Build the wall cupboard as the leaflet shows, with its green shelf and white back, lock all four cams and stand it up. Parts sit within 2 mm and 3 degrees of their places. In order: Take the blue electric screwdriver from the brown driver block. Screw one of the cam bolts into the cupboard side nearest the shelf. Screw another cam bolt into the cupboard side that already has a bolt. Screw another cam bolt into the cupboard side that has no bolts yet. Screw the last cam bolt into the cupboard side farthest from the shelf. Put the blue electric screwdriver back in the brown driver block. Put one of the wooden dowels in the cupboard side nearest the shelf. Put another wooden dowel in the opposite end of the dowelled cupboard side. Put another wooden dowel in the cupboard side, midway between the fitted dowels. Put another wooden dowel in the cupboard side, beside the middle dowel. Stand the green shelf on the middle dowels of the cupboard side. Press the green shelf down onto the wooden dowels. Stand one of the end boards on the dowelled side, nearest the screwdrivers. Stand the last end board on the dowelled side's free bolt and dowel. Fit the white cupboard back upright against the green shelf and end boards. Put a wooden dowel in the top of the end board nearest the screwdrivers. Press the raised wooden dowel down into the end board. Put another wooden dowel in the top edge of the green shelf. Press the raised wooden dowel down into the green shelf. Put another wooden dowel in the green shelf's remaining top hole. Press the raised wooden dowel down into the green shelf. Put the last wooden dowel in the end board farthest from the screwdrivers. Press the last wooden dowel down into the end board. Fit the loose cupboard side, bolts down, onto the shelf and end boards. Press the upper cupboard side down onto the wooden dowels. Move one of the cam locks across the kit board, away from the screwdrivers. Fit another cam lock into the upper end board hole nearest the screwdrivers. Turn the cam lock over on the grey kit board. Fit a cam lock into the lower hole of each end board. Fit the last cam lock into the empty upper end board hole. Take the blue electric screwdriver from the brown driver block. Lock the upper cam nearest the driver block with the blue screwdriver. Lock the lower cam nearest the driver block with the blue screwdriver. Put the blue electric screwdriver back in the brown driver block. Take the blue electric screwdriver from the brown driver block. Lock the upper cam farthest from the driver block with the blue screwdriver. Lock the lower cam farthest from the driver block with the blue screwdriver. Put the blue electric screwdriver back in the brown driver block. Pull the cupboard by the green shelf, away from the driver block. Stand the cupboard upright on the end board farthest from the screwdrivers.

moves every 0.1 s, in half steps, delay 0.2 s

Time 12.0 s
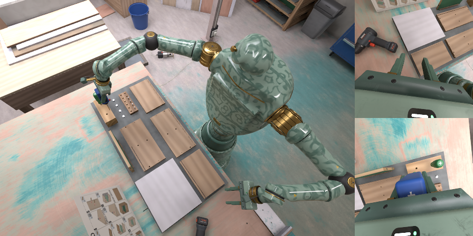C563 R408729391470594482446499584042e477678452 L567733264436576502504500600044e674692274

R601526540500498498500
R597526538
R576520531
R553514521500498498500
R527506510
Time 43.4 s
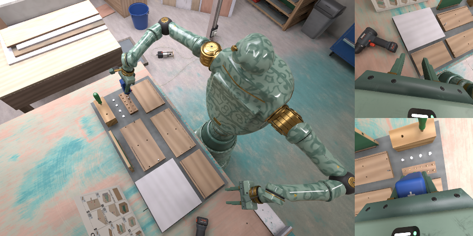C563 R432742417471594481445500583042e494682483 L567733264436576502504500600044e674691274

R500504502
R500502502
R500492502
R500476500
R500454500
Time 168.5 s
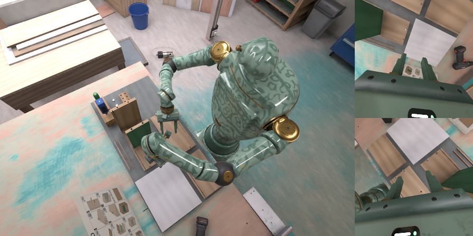C563 R501740345507582443401500488060e501719445 L487716302499600500567500426040e552685282

hold
hold
hold
R502502500 L502500500500498500500
R514514493506496504500 L514508495504488502500
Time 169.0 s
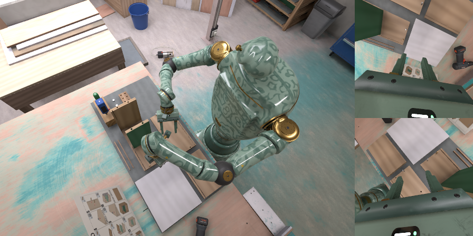C563 R501740345507582443401500488060e501719445 L487716302499600500567500426040e552685282

R527534486515490509500 L529520490508474504500
R549560475527480514500 L549536479512452505500
R566582466537474518500 L564548472518434505500
R574592461541470518500 L574554469522426505500
R576594461543468517520 L578556469524424503500
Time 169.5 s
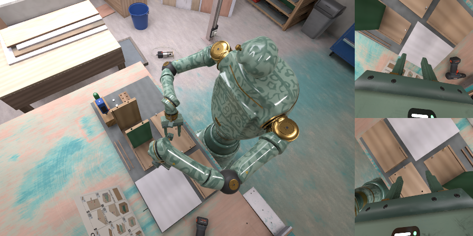C563 R508750342507589455403496477060e500720438 L494721300496600505584507445040e558689274

R576592465543468515500 L578556469524424501500e603552440
R572586468541468512500 L576556469528424496500
R557566475533476508500 L576556469530426494500
R537544482520484505500e536512440 L576554469530426494500
R518520493510492503500 L576552471531428490500
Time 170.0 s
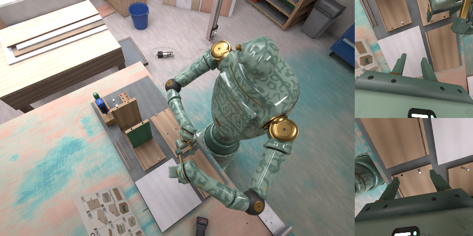C563 R527774332502600493414498449080e506722408 L513736291485597521598512513040e583702256

L576554471533428488500
R502500500 L574554469535430486500
L576554467535432484500
L576552469537434482500
L576552469539436480500
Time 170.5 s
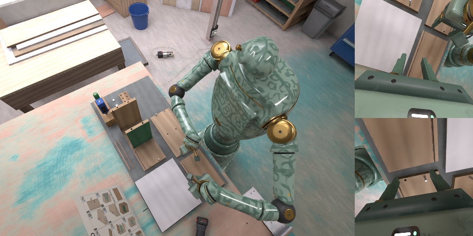C563 R530778330500600500416500445080e510723400 L533750283475590536570491571040e614706249

L576552469541436477500
L574552469541436475520
L574552469542438473500
L576552467544442471500
L576550467544444471500
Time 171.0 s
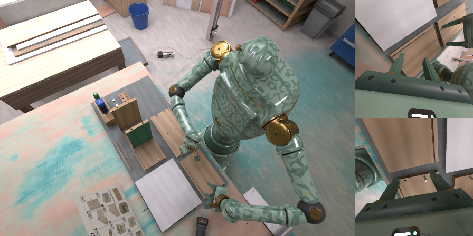C563 R530778330500600500416500445080e511723400 L552764275467580550515452587060e637698249

L570548470542448471500
L557538476535460476500
L537524486523474485500
L520512495511486491500
hold
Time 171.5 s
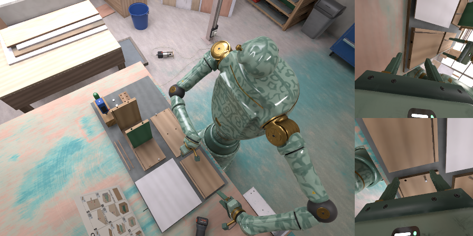C563 R531778330500600500416500445080e511724400 L569776267460568561467427560060e645693250

hold
hold
hold
R500508500
R500520502
R500536502
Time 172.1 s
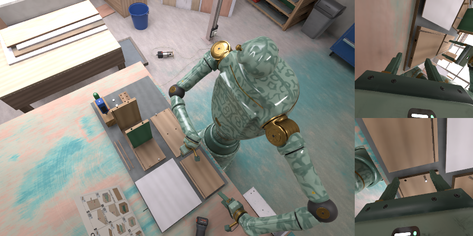C563 R530778330500600500416500445080e511723400 L571777266459568561463426556060e645693250

R500546502
R500542502
R500532500498498500500
R504518496
R507506490
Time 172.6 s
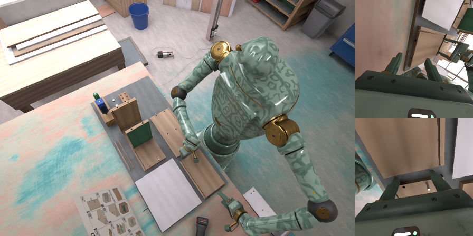C563 R530788330500600500416500445080e514728401 L571777266459568561463426556060e645693250

R517500477
R524498464
R526498462
R520498469
R513498481
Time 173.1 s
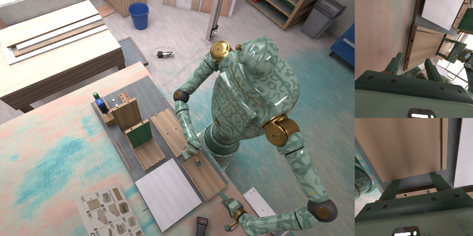C563 R534789325501600499417500445080e517729396 L571777266459568561463426557060e645693250

hold
hold
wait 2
L498504504
L496510506
L493520510
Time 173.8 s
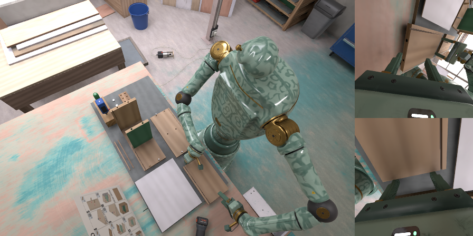C563 R536789321500600499417500445080e520728392 L571777266459568561463426556060e645693250

L491526515
L491528517
L491526517
L489516519
L487504519500500502500
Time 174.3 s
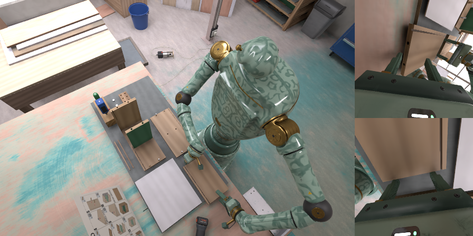C563 R536789321501600499417500445080e520728392 L569783269459568561463426556060e644698250

L487490519502500502500
L487480521504500504500
L484468527508500506500
L478462535512500507500
R508498496498502498500 L472458542515500509500
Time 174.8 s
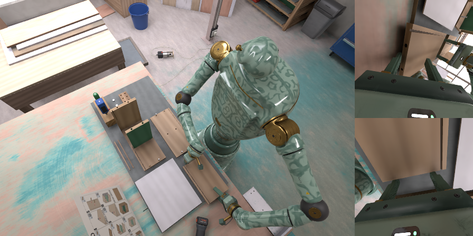C563 R536789322500600500417500444080e520728393 L566783273458567562464425556061e643700251

L471454544515500509500
L471450546515500509500
L471450546515500511500
L478460533513500509500
L485474523508500506500
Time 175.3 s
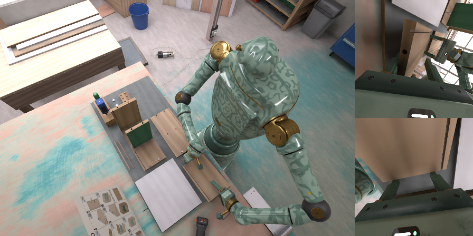C563 R536789322500600500416500445080e520728393 L560773282455557568469418548060e643698250

L493486512
L498494506502500502500
hold
hold
hold
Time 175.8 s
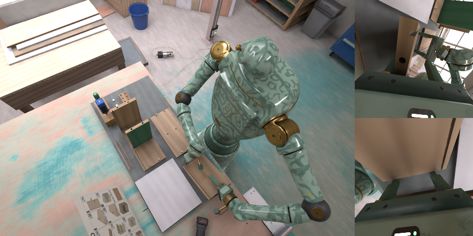C563 R536789321501600499417500445080e520728392 L557767287452551572472414543060e643698250

L500498500500500500460
L500498500500500500460
L500500502500500500460
L500500502500500500480
hold
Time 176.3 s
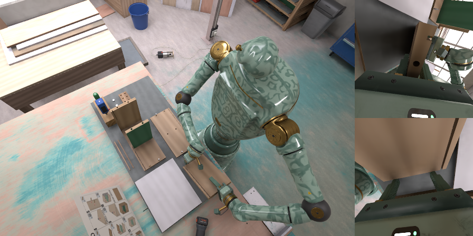C563 R536789321501600499417500445080e520728392 L557767287452550572473414542020e643698250

hold
R494480508 L502490500
R485460521 L504476498
R470436534496508502500 L502456494
R457424543492520504500 L494442494498500498500
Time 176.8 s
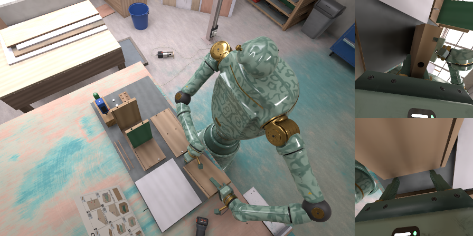C563 R535787322501600499417500445080e519728393 L557766287452551572472414543015e643698250

R443426544483542509500 L458440507485500489500
R434442538475558512500 L419444521471502480500
R428448536469568510500e465496582 L390448531465502478500
R424448535464570506480e473502586 L382448533463500478500
R426448537460570504500 L382452539465498480500e344546498
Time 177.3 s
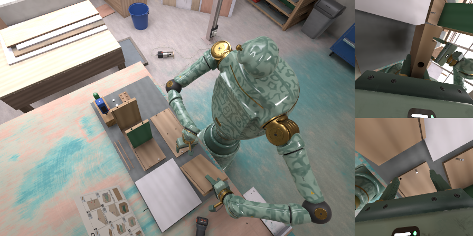C563 R522770332491598485404488476080e506722407 L547753289460567562464426556015e641695249

R426448537458568503500 L384454543465498480500e326520509
R428448536456566499500 L389458545467500480500e323496525
R430448534456562495500 L393460547467502482500e330476538
R444458529464548494500 L399462544469500484500e343460552
R461470522474532498500 L404464542471500484500e358450565
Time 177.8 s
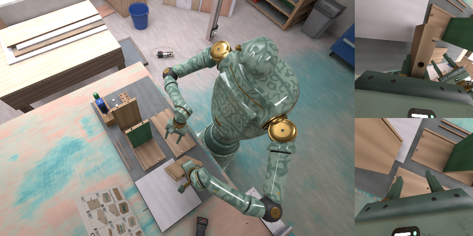C563 R503756341473588461409490541060e502723430 L517741299476591535451458576016e600704250

R481484511486518499500 L408466538473500484500
L410470538475500483500
R500500500 L412476537477498485500
L414484539481496485500
L434496534487498489500
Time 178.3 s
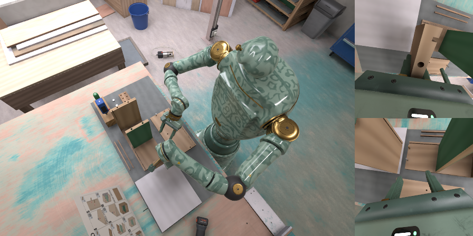C563 R495751345466582454420501560060e503724440 L492733309492599509447488584016e563691269

L456502527492498493500
L479504513
L494502506500500498500
R502498500
hold
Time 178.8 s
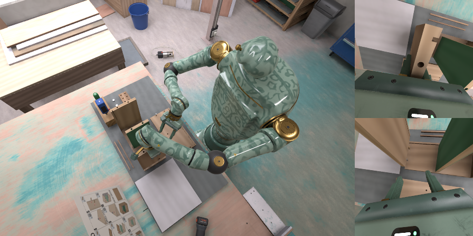C563 R495751345466582454420501560060e503724440 L478732315499600499444500583016e547684292

L502500500
hold
hold
hold
hold
hold
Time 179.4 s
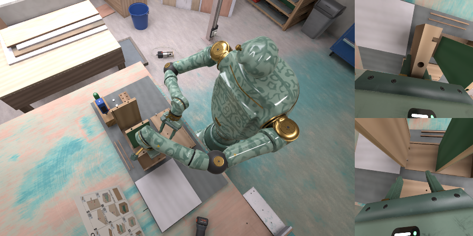C563 R495751345466582454420501560060e503724440 L479733315500600500445500583016e547685292

L504496502
hold
L502496500
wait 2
L502500502
L502504502
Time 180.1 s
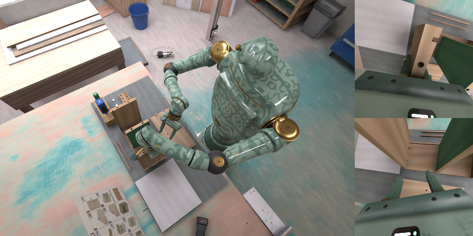C563 R495751345466582454420501560060e503724440 L479733315500600500445500583016e547685292

L502508502500500502500
L500510502
L500510502
L502510502
L502510500
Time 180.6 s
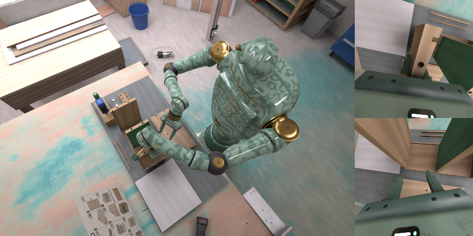C563 R495751345466582454420501560060e503724440 L479735315499600500445500583016e547686291

L502510500
L502508500
L502506502
L500504500
hold
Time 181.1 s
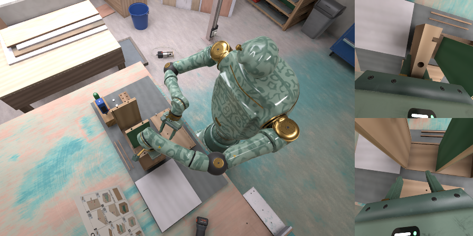C563 R496751345466582454420501560060e503724440 L479738315499600500445500583016e547688291

hold
hold
L500506500
L500510500
L500518500
L500524500500500500500
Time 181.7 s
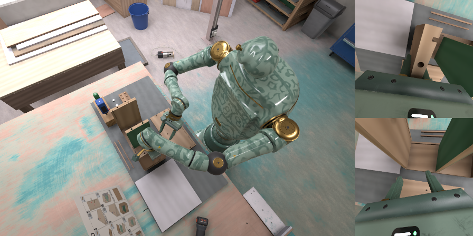C563 R496751345466582454420501560060e503724440 L479738315499600500445500583016e547688292

L500528500
L500532498
L498536498
L498538498
L498538498
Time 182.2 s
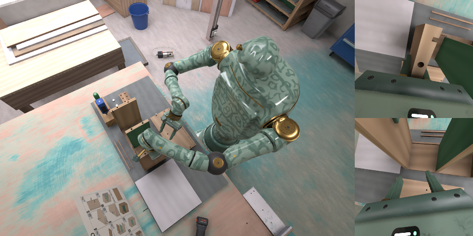C563 R496751345466582454420501560060e503724440 L479741315499600500445499583016e548689292

L498538498
hold
hold
hold
L500534498
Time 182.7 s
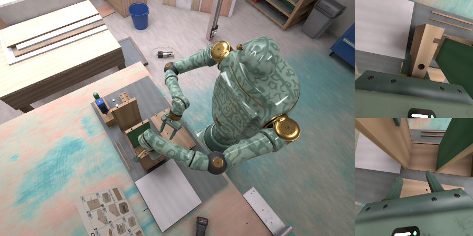C563 R496751345466582454420501560060e503724440 L479743315498600499445500583015e547691292

L500538498
L500540498
L502538498
L502536498
hold
hold
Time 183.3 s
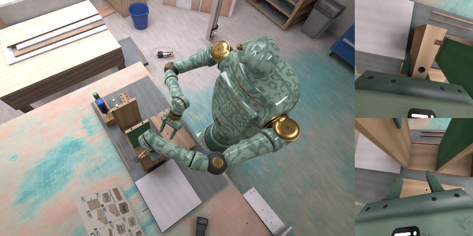C563 R496750345466582454420501560060e503724440 L479744315498600499445499584015e548692292

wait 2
L500538498
L500540498
L502542498
L502544496
hold
L502546498
hold
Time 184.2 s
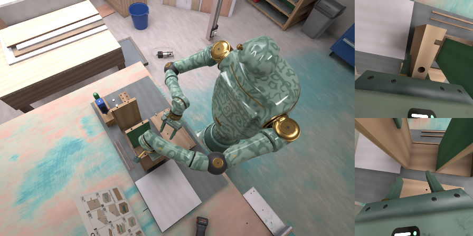C563 R496750345466582454420501560060e503724440 L479745315498600500445499584016e548692292

hold
hold
L500544496
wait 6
R501508486502494508500 L500534496
R510518473505486518500 L502524498
R525528456512474533500 L502510500
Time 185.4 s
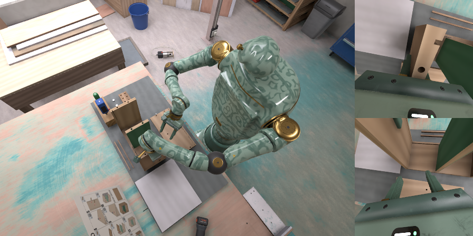C563 R496750345466582454420501560060e503724440 L479745315498600500445499584016e548692292

R535534446515466545500 L502500502500500498524
R542538437519462551500 L502498502
R546538437521462551500 L502496502
R546538435523462553500e517506421
R544540435525464555500e521502417 L502498500
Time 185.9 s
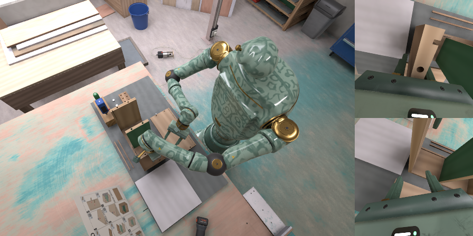C563 R502758334453574453413469538060e506728428 L479744315499600500445500584040e548691292

R544542435527466554500e529502412 L502486500
R544540435529468552500e537500412 L500466500
R542538435531470552500e545496409 L500442502
R540536439531474550500e551496413 L502424500
R531530452526480538500e544496431 L502414500
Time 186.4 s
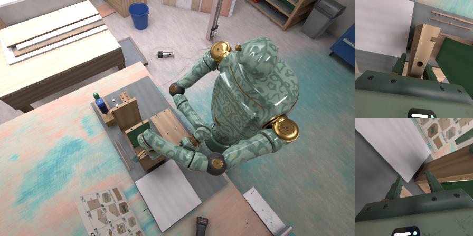C563 R514768317436559451432426500060e512730406 L479741315499600500445500584040e547689292

R520520467518488527500e533496454 L504416498500502500500
R511510483509494513500 L521436483494516508500
L544464463489532519500
L567498444486546527500
L580526433482554531500
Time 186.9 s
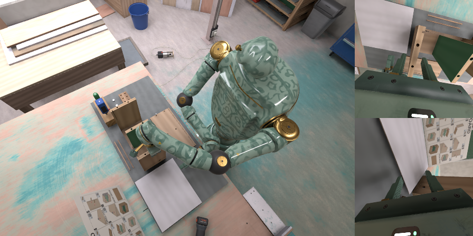C563 R521775306426547451460412476060e522729390 L480721314496600498449500586040e549678288

L584546431476558534500
L584554435472558534500e623586408
L582558437468558532500e634588426
L580560437464556532500
L578562439458552531500
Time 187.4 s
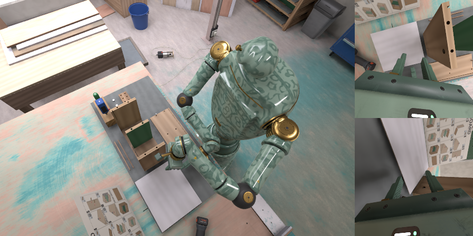C563 R521775306427547451460412475060e522729390 L500727298464593488493510599040e574692260

L577562445454548529500
L575562451450544529500
L571562456448542529500
L568562462444538527500
L564564470440534528500
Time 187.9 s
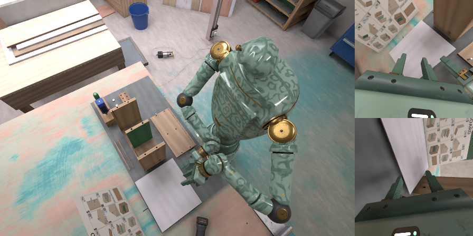C563 R521775306427547451460412475060e522729390 L520743282434572479528550582040e613706249

L555566485435530526500
L548566495437526526500
L533554508449518521500
L521538513465512514500
L509518509481506509500
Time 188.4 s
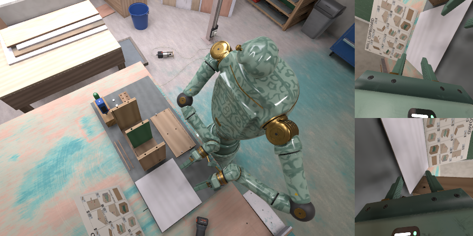C563 R521775306427547451460412475060e522729390 L535760275413540471530589534040e635708251

L502506504
hold
hold
hold
hold
L498498502
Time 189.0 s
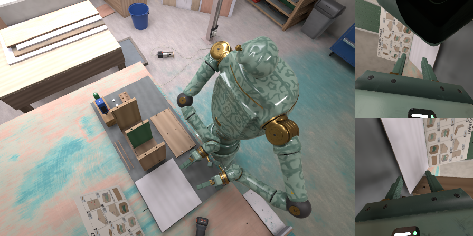C563 R521775306427547451460412475060e522729390 L538766277409529471525596517040e635713253

hold
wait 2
R496508498
R490516495500498500500
R485526489
R483528487
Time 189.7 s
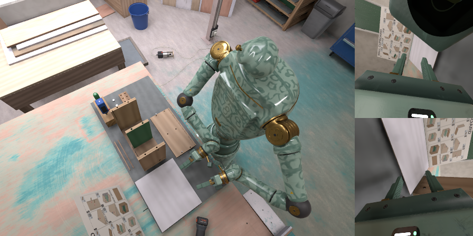C563 R520776305427547451460412475060e522729390 L538766277409529471525596517040e635713253

R488524493
R494512498
R498506500
hold
R498502498502500500500
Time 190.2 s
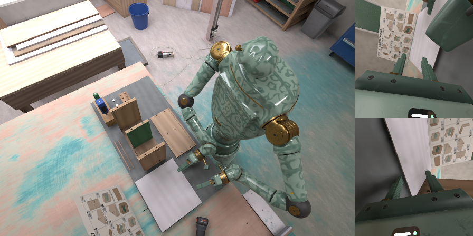C563 R517781303427547451460412475060e523728389 L538766277409529471525596517040e635713253

R496502496 L500500498
R492502494
R488502493
R485502491
R485502491
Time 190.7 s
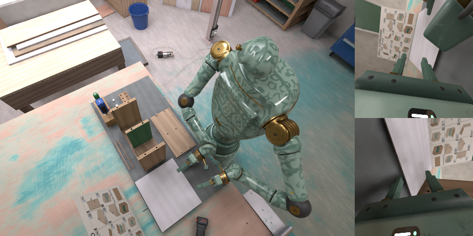C563 R517781303427548451460412474059e523728388 L538766277409528471524596517040e635713253

R488502493
R490502497
hold
R494500498
R494496498498500502500
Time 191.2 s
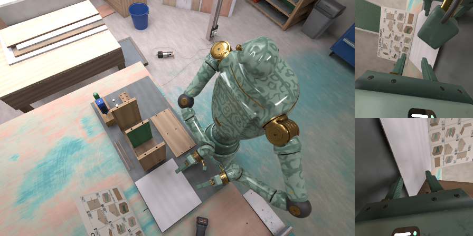C563 R515781301427548451460412474060e523727387 L538766277409528471524596517040e635713253

R496488498496500504500
R498476498496500504500
R500464498496500506500e490488499
R496454498494500508500e488486499
R494446496493500510500e488486501
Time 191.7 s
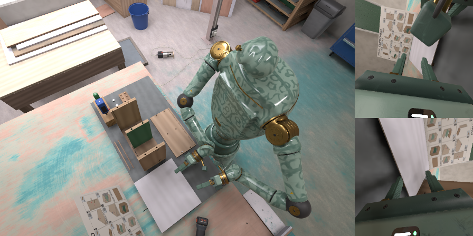C563 R514778301426546450461411475060e522727388 L538766277409529471525596517040e635713253

R492442496493500510500e486488501
R492444494495500510500e488488501
R492456494494502508500e492490498
R494468496
R498484498498500502500 L492502498
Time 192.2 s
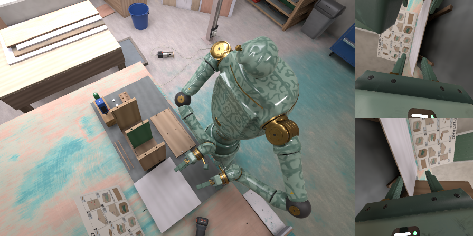C563 R512765300423537448469407480060e519723388 L538766277409529471525596517040e635713253

L480504495e482504499
L465510490
L453516485
L449518483
L447516481
